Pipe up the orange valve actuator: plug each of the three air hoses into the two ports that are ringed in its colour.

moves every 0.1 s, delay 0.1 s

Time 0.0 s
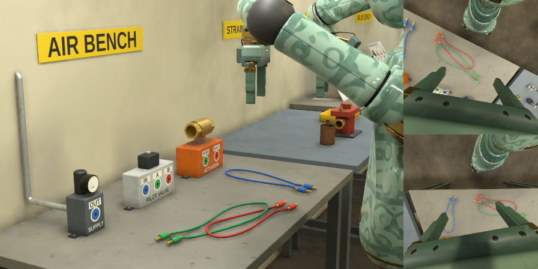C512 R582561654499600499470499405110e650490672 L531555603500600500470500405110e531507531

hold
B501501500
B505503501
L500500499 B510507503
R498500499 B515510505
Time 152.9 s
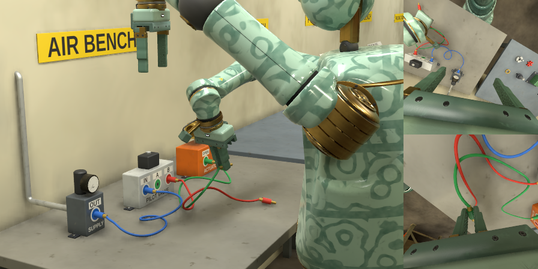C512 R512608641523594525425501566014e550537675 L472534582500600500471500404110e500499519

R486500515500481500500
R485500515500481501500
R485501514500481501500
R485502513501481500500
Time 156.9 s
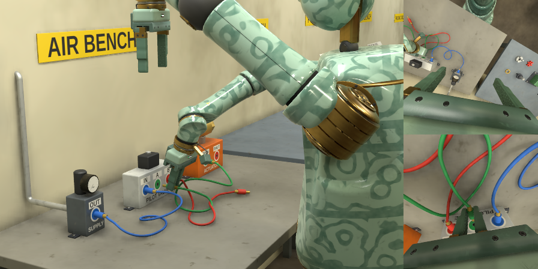C512 R475631667471594517450500413014e553546678 L472534582500600500471500404110e500499519

R495499503
R491499507500500501500
R491499506
R493499504
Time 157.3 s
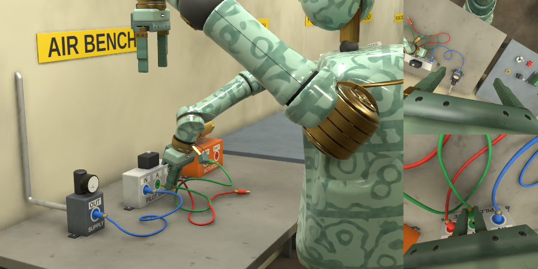C512 R473630669471594517450500413014e552547677 L472534582500600500471500404110e500499519

R493499504
R492499504
R490499506
R487499508501500501500
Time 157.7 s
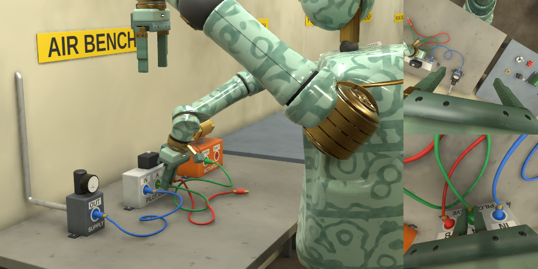C512 R470630670471594516450500413014e549547676 L472534582500600500471500404110e500499519

R486499508
R486499509
R486500509502500503500
hold
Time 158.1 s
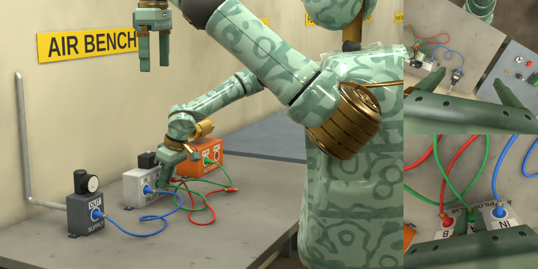C512 R468630672472595516450500413014e547548675 L473534582500600501471500404110e500499519

R495499504
R499499501501500502500
R501499500
R502499499
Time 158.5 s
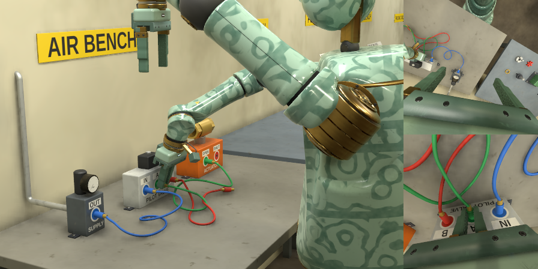C512 R468630672471594517450500413014e548548676 L472534582500600500471500404110e500499519

R502499499500500501500
hold
hold
R502499499500500500515
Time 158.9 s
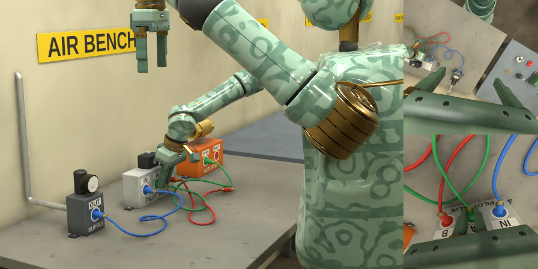C512 R468630672471594517450500413014e548548676 L472534582500600500471500404110e500499519

hold
hold
hold
R502495499
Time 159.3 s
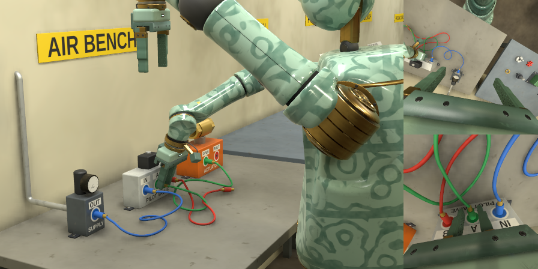C512 R469630671471594517450500413029e549548676 L472534582500600500471500404110e500499519

R504488498
R506484497
R507484495
R508484495500503500500
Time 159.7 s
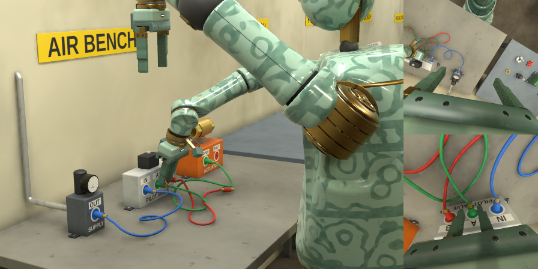C512 R471625670471594517450500413029e551544677 L472534582500600500471500404110e500499519

R510483495500507500500
R513482494500511500500
R514482493500514501500
R515485492500516500500
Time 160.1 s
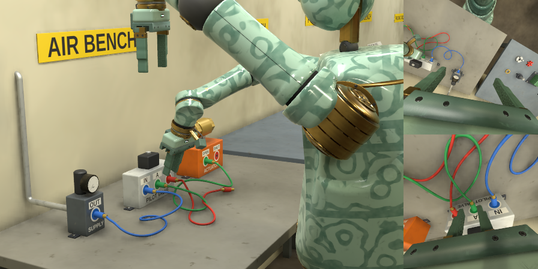C512 R476617668473594521438500422029e555540679 L472534582500600500471500404110e500499519

R516487492500517500500
R517488491500517500500
R518489490500518500500
R519491490500518500500
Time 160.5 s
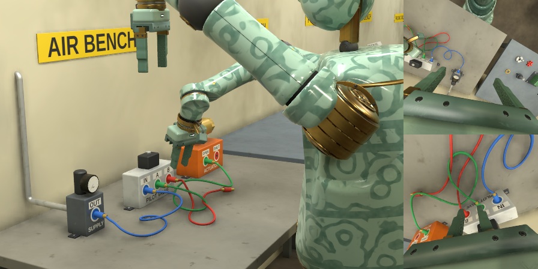C512 R484612663480594528418500443029e556536679 L472534582500600500471500404110e500499519

R519492490500517500500
R520493489500517500500
R520495489500517500500
R519496489500516500500
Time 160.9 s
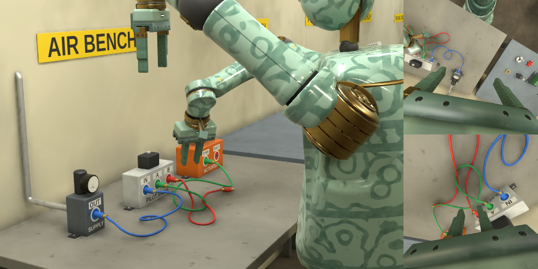C512 R491609659487594532407499463029e556534679 L472534582500600500471500404110e500499519

R516498491500513499500
R514499492500511499500
R511499494500509500500
R507499496500506500500
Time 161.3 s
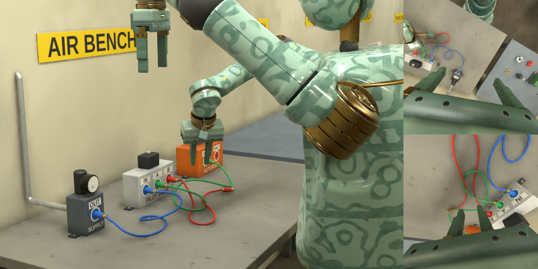C512 R497609656493594534402500480029e556534678 L472534582500600500471500404110e500499519

hold
R501500499
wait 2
B500499500
B499494500
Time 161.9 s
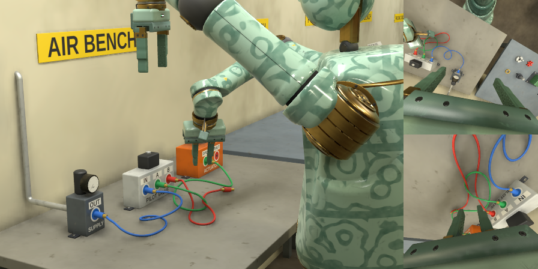C512 R498609655494594534402500482029e556534678 L472534582500600500471500404110e500499519

B497487500
B495481500
B494475500
B493469500
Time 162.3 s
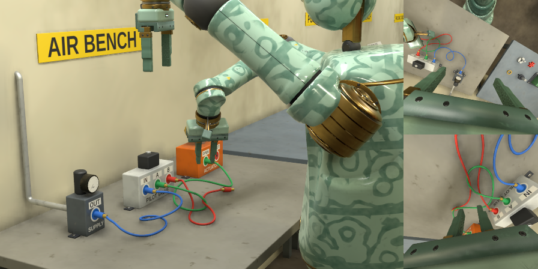C512 R502609662494594534402500482029e560534685 L476534589500600500471500404110e504499526

B492464500
B491461500
B490458500
B489454500
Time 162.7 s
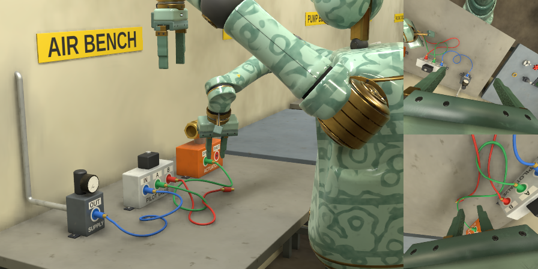C512 R510609677494594534402500482029e568534700 L484534604500600500471500404110e512499541

B489453500
B489453500
B489453500
B489455500
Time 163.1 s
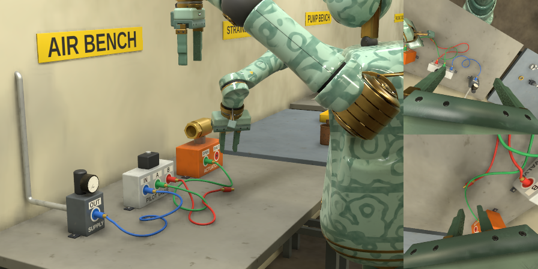C512 R521609696494594534402500482029e579534718 L495534623500600500471500404110e523499559

B490457500
B491460500
B492465500
B493470500
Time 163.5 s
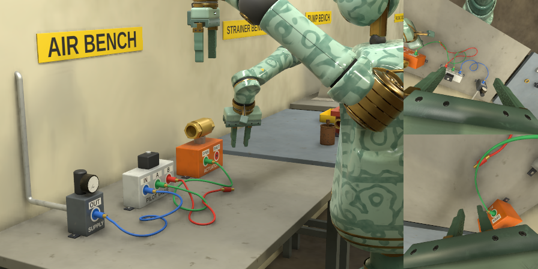C512 R530609711494594534402500482029e588534734 L504534639500600500471500404110e532499574

B494475500
B495481500
B497487500
B499494500
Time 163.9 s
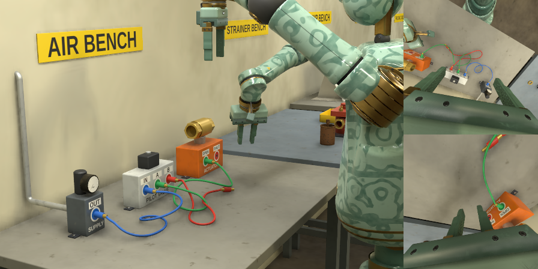C512 R535609719494594534402500482029e592534742 L508534646500600500471500404110e536499582

hold
hold
hold
hold
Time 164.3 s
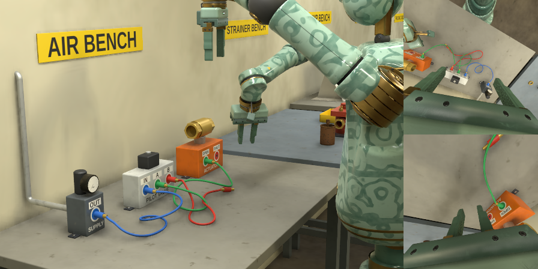C512 R534609719494594534402500482029e592534742 L508534646500600500471500404110e536499582

hold
hold
hold
R499500494500505500500
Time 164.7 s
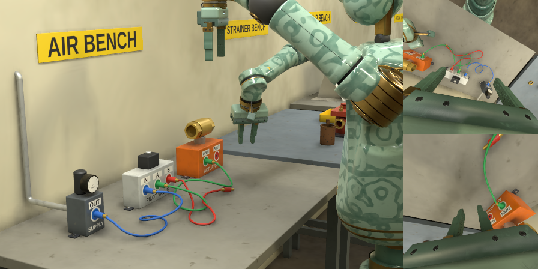C512 R534609719494594534402500482029e592534742 L508534646500600500471500404110e536499582

R497500488500510500500
R494501482500514500500
R493501477500517500500
R493503474500518501500
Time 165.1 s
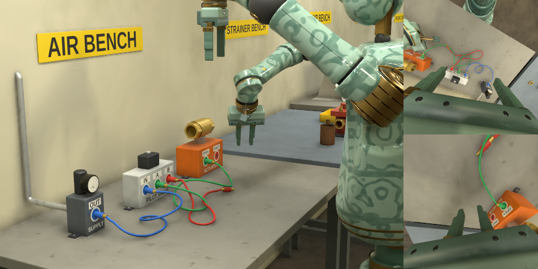C512 R532609712501594534400501502029e584534737 L508534646500600500471500404110e536499582

R493504474500518501500
R493506474500518500500
R493507475500518500500
R493508475500519501500
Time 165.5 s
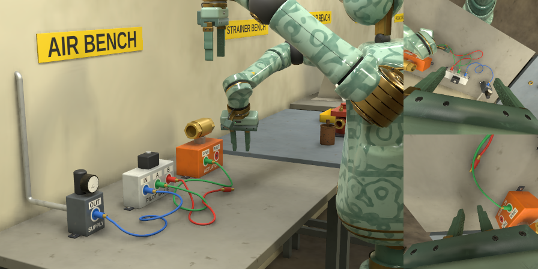C512 R529612701510594533404500529029e573537729 L508534646500600500471500404110e536499583

R494509475500519501500
R494511476500518501500
R494512477500518500500
R494514477500518500500
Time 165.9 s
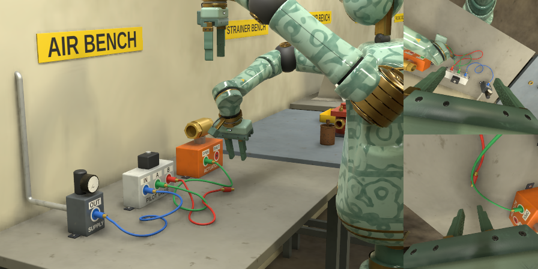C512 R526617690519594529417500555029e565543722 L508534646500600500471500404110e536499582

R494516479500518501500
R495518480500518501500
R496519483500517501500
R497518488500515501500
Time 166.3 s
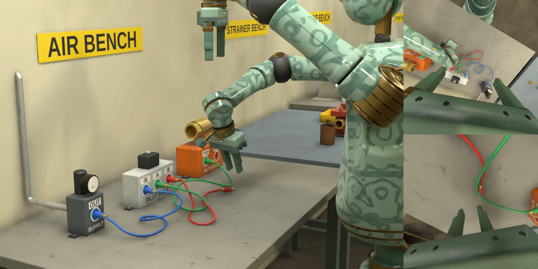C512 R523624682526594523434500576029e560551715 L508534646500600500471500404110e536499582

R498514493500511501500
R500509496499507501500
R501506498499504500500
R500503500500502500500
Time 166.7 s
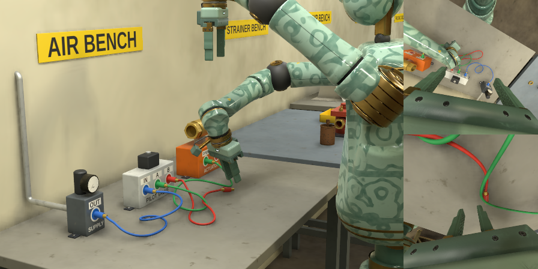C512 R523629680529594519445500583029e560555713 L508534646500600500471500404110e536499582

hold
hold
hold
hold
R496505494500499500500
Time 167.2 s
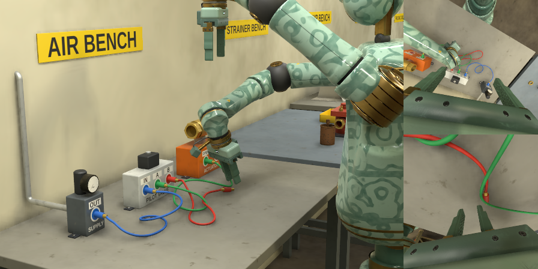C512 R522630680529594519445500584029e560556713 L508534646500600500471500404110e536499582

R492511488500498500500
R490515487
R490515491500499501500
R492510498
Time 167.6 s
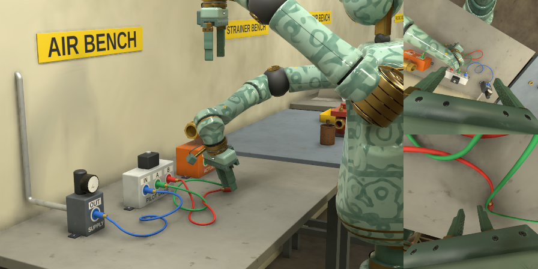C512 R518635675528594520443500582029e557560707 L508534646500600500471500404110e536499582

R493504506
R492501512
R490500515
R488499517
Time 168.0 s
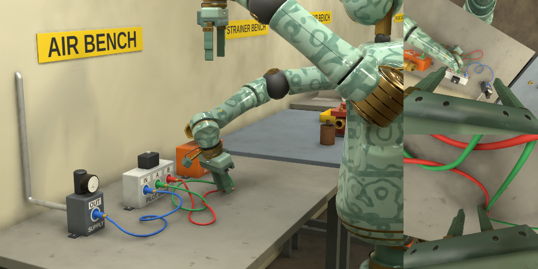C512 R514637679528594519443500582029e556560706 L508534646500600500471500404110e536499582

R489499517
R492499512
R495499507
R498499503
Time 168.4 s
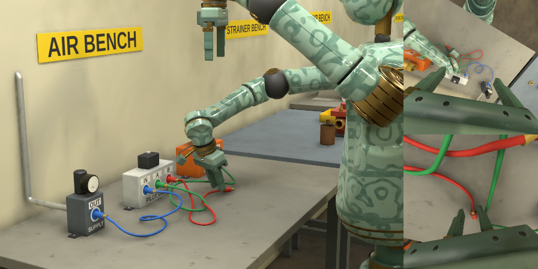C512 R511637685528594519443500582029e556560705 L508534646500600500471500404110e536499582

hold
hold
R505505504497500504500
R510510508494500508500
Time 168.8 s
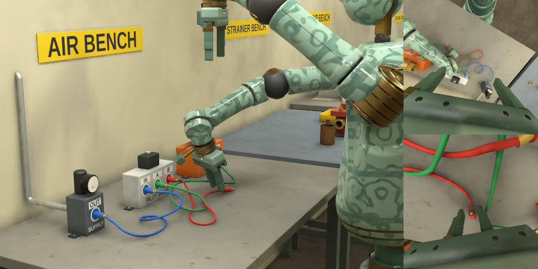C512 R511637685526595518443500582029e557560708 L508534646500600500471500404110e536499582

R512510509493500510500
R510506507493500510500
R506503504
R504501502498500502500
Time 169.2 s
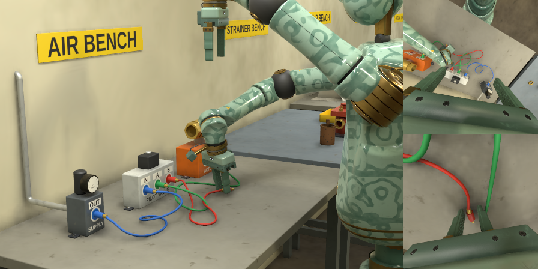C512 R515640689513599510443500582029e566563720 L508534646500600500471500404110e536499582

hold
hold
hold
R500500500501500500471
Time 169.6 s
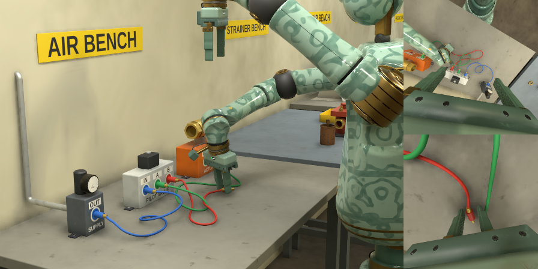C512 R515640689513599509443500582029e566563721 L508534646500600500471500404110e536499582

hold
hold
hold
hold
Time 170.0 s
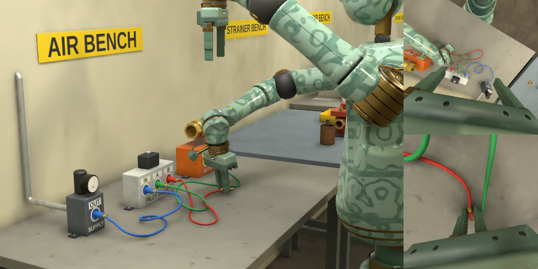C512 R515641689513599510443499582014e566563721 L508534646500600500471500404110e536499582

hold
R504497494
R507495487
R511493481
R513492479
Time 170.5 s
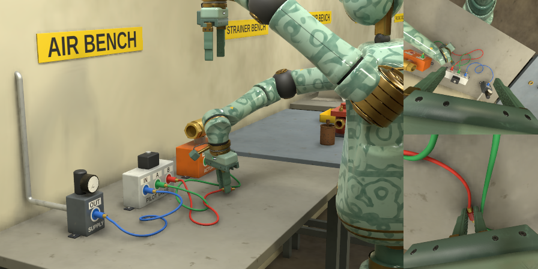C512 R517639685512599510443499582014e566562720 L508534646500600500471500404110e536499582

R514487485500496499500
R513482494500491499500e504492507
R514480505500486498500e507488512
R515481512500483498500
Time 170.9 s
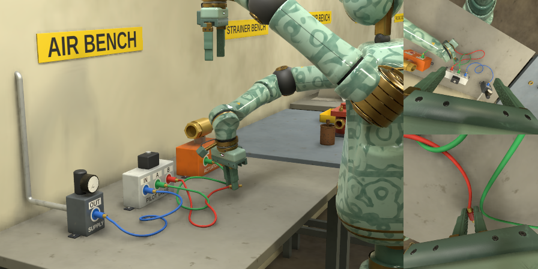C512 R523633680512599511436499577014e567558723 L508534646500600500471500404110e536500582

R515484517501481498500
R514486520501481498500
R513488522502482498500
R512489523502482499500
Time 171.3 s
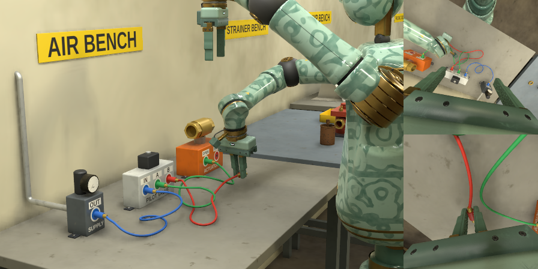C512 R529627688510598516417500556014e573551730 L508534646500600500471500404110e536500583

R511491524501481499500
R511492525501481499500
R510493526502482499500
R509494526502482499500
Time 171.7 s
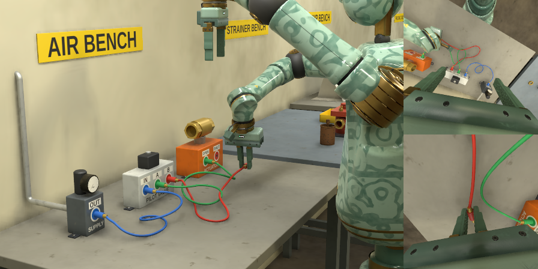C512 R534623699506598520405499531014e581546737 L508534646500600500471500404110e536500583

R508494526502482499500
R507495527502482499500
R506497527502481499500
R505498527502481500500
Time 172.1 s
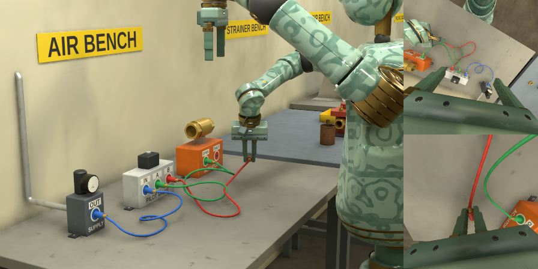C512 R537621710501597524400500503014e590543742 L508534646500600500471500404110e536500583

R504498527502482500500
R503499527502482500500
R502500527502482500500
R501502528502481500500
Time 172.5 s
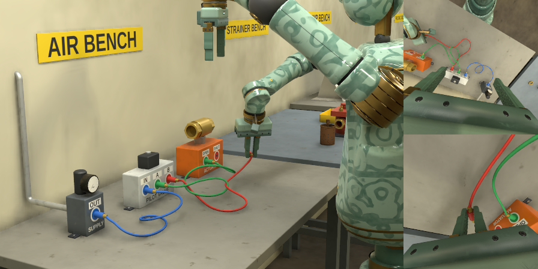C512 R538621722493596525403500476014e599542746 L508534646500600500471500404110e536500583

R499503527501481500500
R497504527501481500500
R495506526502482501500
R492508525502482501500
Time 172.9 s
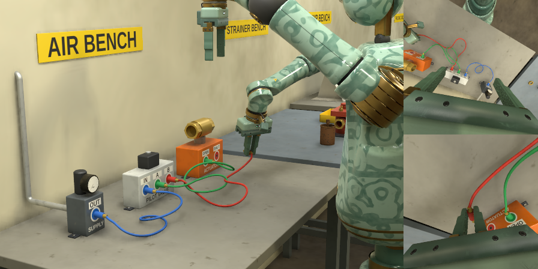C512 R537623734486596524414500449014e607543749 L508534646500600500471500404110e536500583

R489509522502481501500
R487510520501481501500
R484511518501481501500
R482511515501482501500
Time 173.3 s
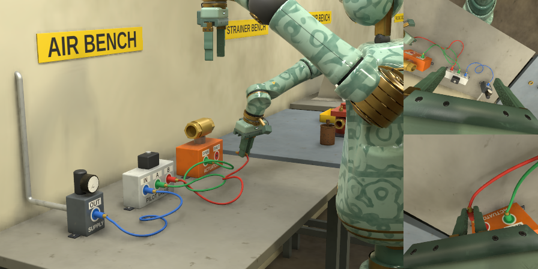C512 R532627744478595521431500428014e608545749 L508534646500600500471500404110e536500583

R484509511501485501500
R487506507501489501500
R491504504501492501500
R495501502500495501500
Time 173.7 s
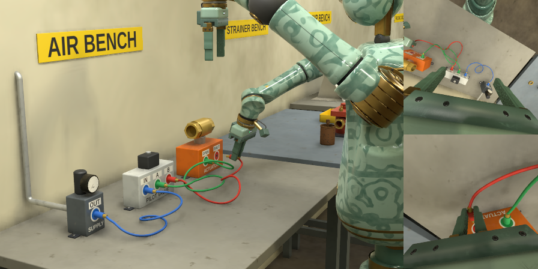C512 R525631748473595517447500415014e605547748 L508534646500600500471500404110e536500583

R498500501500498500500
hold
hold
hold
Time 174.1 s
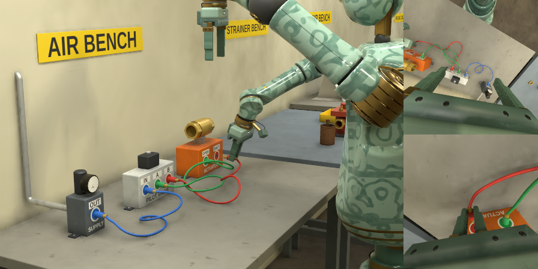C512 R524631749472595516449500414014e604547748 L508534646500600500471500404110e536500583

R500499500500499500500
hold
hold
hold
R496499503
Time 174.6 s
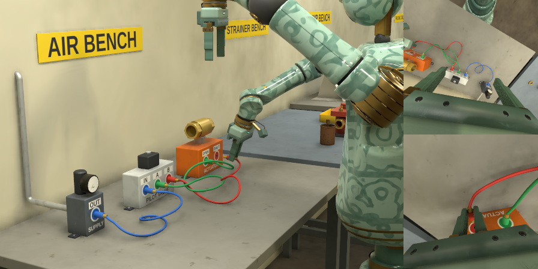C512 R524631749472595516450500413014e604547748 L508534646500600500471500404110e536500583

R492499506500499500500
R490499506
R490499506
R492499505
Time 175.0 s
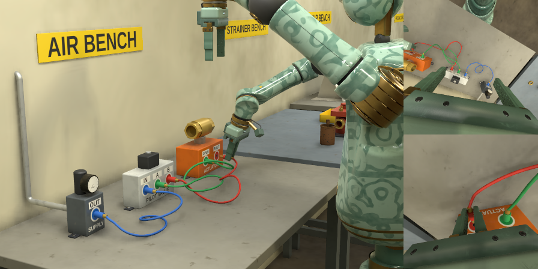C512 R520631751472595516451500413014e601548747 L508534646500600500471500404110e536500583

R494499504
R494499504
R492499504
R489499506
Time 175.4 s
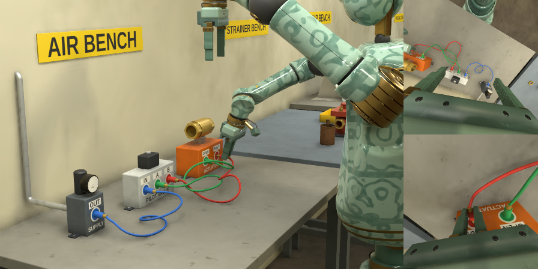C512 R517631753472595515451499413014e598548746 L508534646500600500471500404110e536500583

R487500508501499501500
R487500508
R486500509502500502500
R488500508
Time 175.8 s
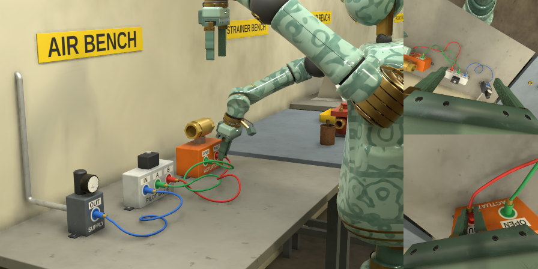C512 R515631754473595515451500413014e595549745 L509534646500600501471500404110e536500583

hold
R494500505
R500500502
R502500500501499502500
